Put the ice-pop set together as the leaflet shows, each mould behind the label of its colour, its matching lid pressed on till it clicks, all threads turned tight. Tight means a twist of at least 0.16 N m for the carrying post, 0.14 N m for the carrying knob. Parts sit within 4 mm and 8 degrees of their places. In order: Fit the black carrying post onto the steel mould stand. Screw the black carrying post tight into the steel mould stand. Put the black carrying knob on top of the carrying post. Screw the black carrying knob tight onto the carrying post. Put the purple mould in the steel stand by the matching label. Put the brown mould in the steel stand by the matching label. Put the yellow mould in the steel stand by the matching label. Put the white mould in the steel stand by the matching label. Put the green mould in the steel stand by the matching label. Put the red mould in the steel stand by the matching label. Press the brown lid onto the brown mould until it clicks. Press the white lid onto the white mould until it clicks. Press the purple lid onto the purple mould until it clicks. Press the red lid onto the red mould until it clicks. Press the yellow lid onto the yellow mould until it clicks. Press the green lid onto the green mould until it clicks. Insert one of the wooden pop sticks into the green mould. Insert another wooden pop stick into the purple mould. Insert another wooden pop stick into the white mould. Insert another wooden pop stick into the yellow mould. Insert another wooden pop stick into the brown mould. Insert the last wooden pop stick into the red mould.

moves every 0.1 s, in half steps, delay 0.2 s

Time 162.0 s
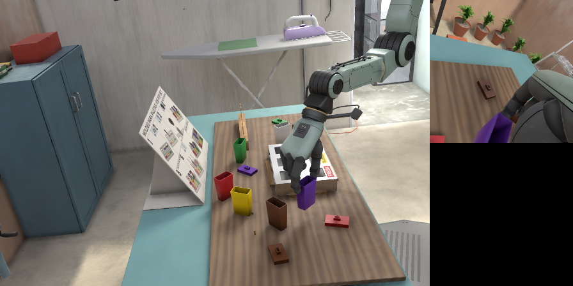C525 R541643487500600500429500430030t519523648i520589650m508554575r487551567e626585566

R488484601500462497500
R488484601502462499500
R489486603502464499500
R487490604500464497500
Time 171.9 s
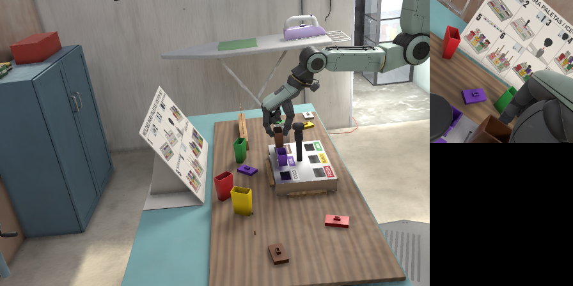C525 R535646568499600499400499504012t520534648i521577650m508554576r487551567e650592589

R500530500
R500516500
hold
hold
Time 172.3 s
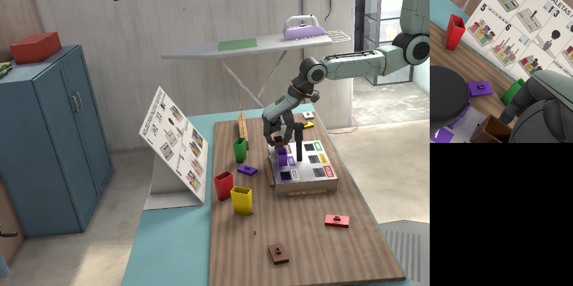C525 R535654568499600499400499504012t520534648i521577650m508554576r487551567e650592589

Rt502511497i502489497
Rt501504499i501496499
Rt500499500i500501500
hold
Rt500499500
Ri500501500
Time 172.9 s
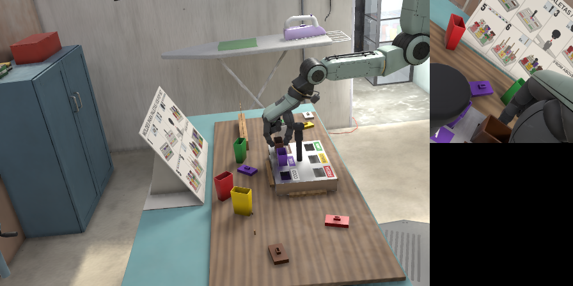C525 R535654568499600499400499504014t520533648i521578650m508554576r487552567e650592589

Rt500497500i499503500
R500496500t500493500i499508500m500499504r500499503
R500480500t500490500i499510500m500499508r500499506
R499460496497500500500t500489500i500511500m500498509r500499506
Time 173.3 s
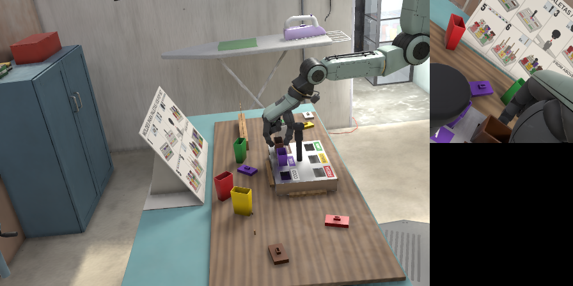C525 R535654568499600499400499504018t520530648i520581650m508554576r487551567e650592589

R488444479494504499500t500489500i500511500m500500507r500499507
R477438457493508501500t500489500i500511500m500500505r500499506
R463452433490512500500t500490500i500510500r500499505
R455470416486516501500m500500502
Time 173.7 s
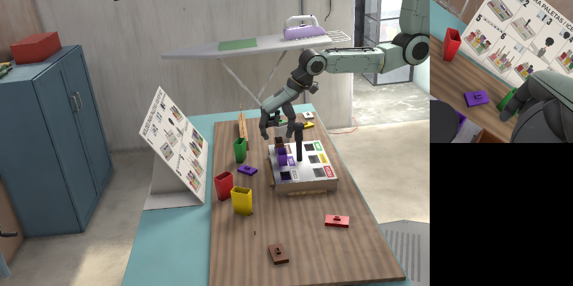C525 R533644565499600497400499506038t519517648i520595650m508552587r487550576e649592588

R452482410483518501500r500499501
R452486410484518502500
R452486410484518502500
R452490410482518504500
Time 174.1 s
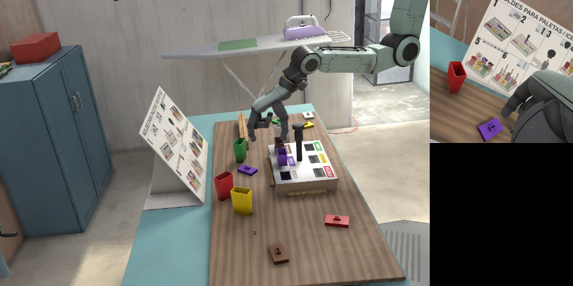C525 R524638546497599486402500518050t520509648i520603650m508552589r487548580e638591584

R451496409484518505500
R453502407484518505500
R454508409485518507500
R455516411485516507500
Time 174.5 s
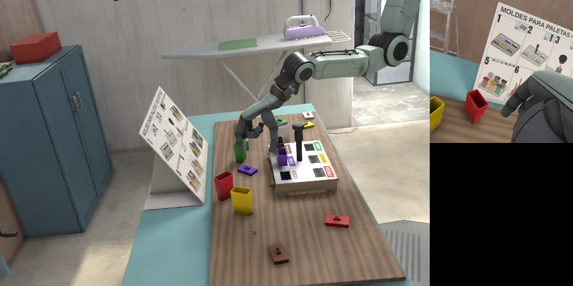C525 R513636525492597475405500532050t520509648i520603650m508552589r487548580e625587575

R457520416485516507500
R462524426486516508500
R476534453492510506500
R491540482
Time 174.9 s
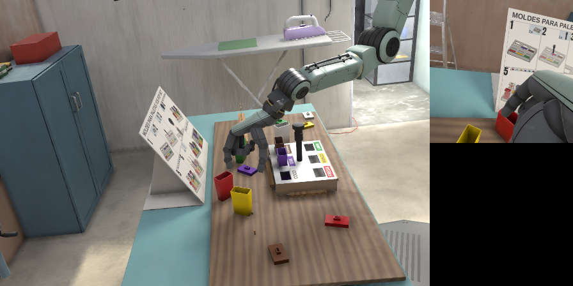C525 R503640506484593466410500544050t520509648i520603650m508552589r487548580e614580563

R499528498498500501500
hold
hold
R501500502
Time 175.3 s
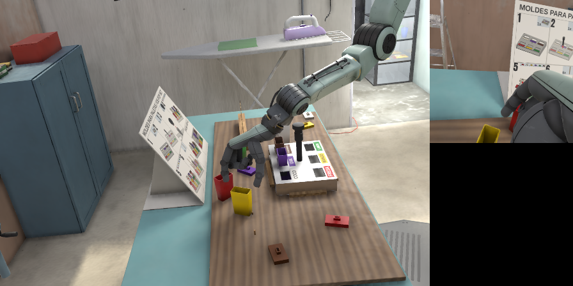C525 R500646501481592464411500546050t520509648i520603650m508552589r487548580e609576558

R500504500t500503500i500499500
R498518494500498500500t500507500i500495500
R496532488500496500500t500510500i500492500
R495538484t500511500i500490500
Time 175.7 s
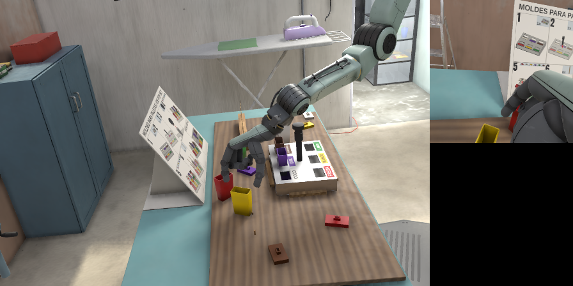C525 R500647501481592464411500546048t519510648i520602650m508552589r487548580e609576558

R495536487t500511500i500490500
R495520491t500501500i500498500
Rt500504499i500494499m500500498r500500498
R501502502t501510498i501489498m500500496r500500496
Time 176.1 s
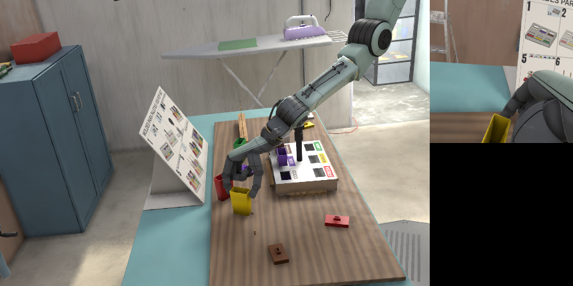C525 R499655498482592464411500545031t519522649i520591650m508552589r487548580e604571554

R501500502t501514498i502486498
Rm500500496r500500496
Rt501515498i502485498m500500496r500500497
R500498500m500500496r500500497
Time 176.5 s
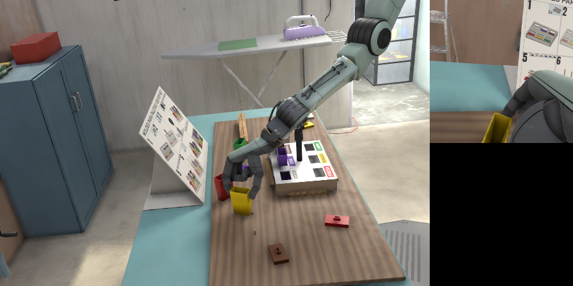C525 R499655498482591464411500545029t519523648i520590650m508552585r487548576e603570553

R500482500m500500496r500501497
R506466501
R527462505500508500500m500500496r500501497
R550464512500518500500
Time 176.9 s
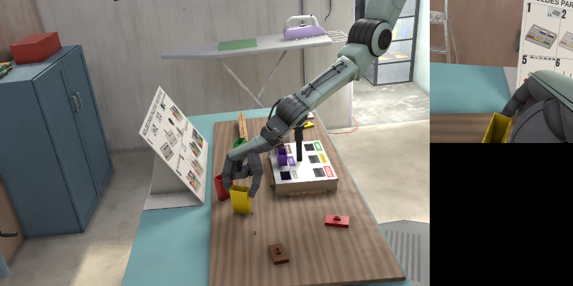C525 R499652498482591464411500545029t519523648i520590650m508552580r487549572e604571554

R571472516500526500500m500501497r500501497
R584478520500532500500
R591482522500536500500
R590484524500536500500m500501500r500502499
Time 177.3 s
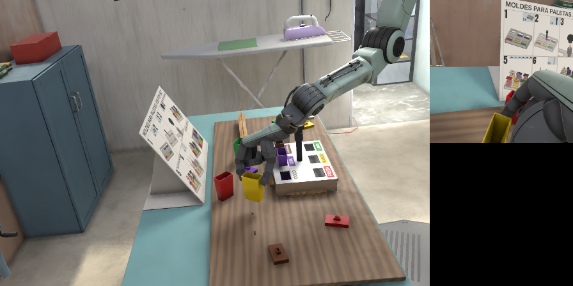C525 R511645501477591467418500558029t519523648i520590650m508553576r487550568e616579558

R588486525500536500500
R587486526502536499500
R586484529502536499500
R585486530502536499500
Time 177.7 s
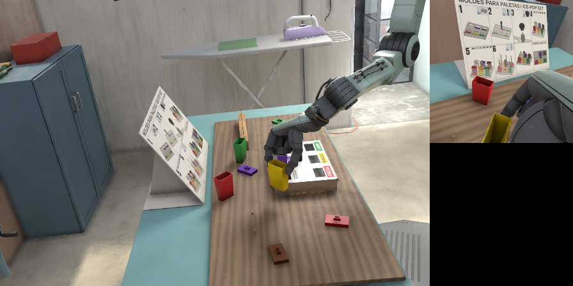C525 R530641507468591474437500578030t519523648i520590650m508554576r487552567e629585562

R582488533500536497500
R578488535500536497500
R575490540502536499500
R570492547502536499500
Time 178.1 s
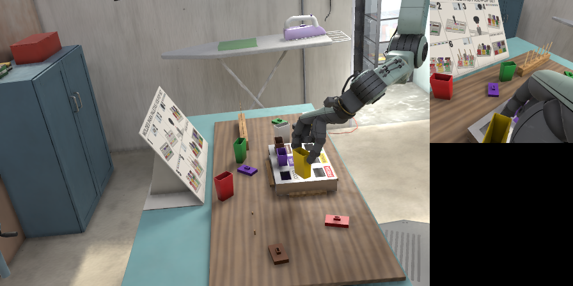C525 R548638514462591483460501592030t519523648i520590650m508554576r487552567e637588565

R555498561502536499500
R535504577502534499500
R514512589502528499500
R498516591502524499500
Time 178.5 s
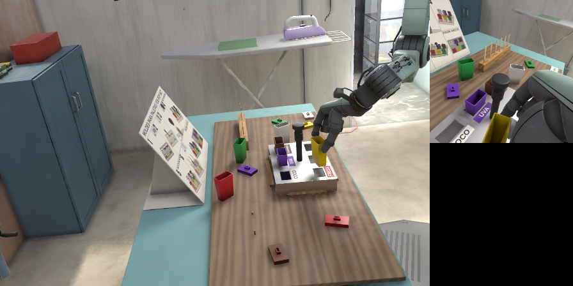C525 R562636526459591494485500599030t519523648i520590650m508554576r487552567e642590570

R492520575502518499500
R493522549500510500500
R496516524500506500500
R499506508
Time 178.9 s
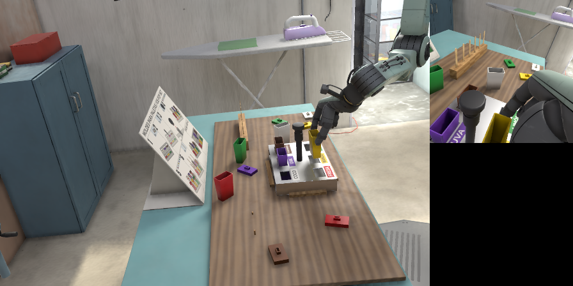C525 R562640544460591500501501600030t519523648i520590650m508554576r487552567e645591577

hold
R500500500
hold
R500510497501500502500
R502524496501502502500
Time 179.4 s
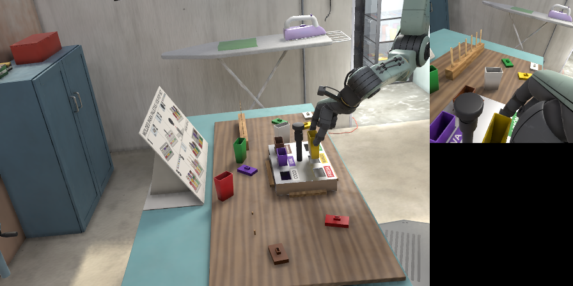C525 R562642546460591500502501600030t519523648i520590650m508554576r487552567e645591579

R502538499
R500548500
R500546500
R500536500
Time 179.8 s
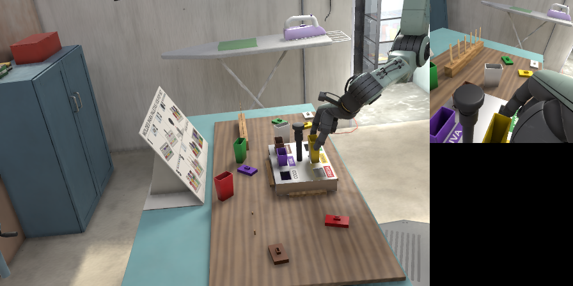C525 R562647545459591501503500600030t519523648i520590650m508554576r487552567e645591578

R502522499
hold
hold
hold
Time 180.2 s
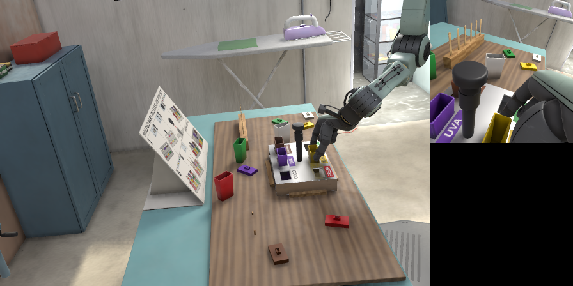C525 R562655545459591502503500600030t520523648i520590650m508554576r487552567e644591577

Rt502514498i501486498
Rt501507499i500493499
Rt499500500i501500500
Rt500499500i501500500
Ri500501500
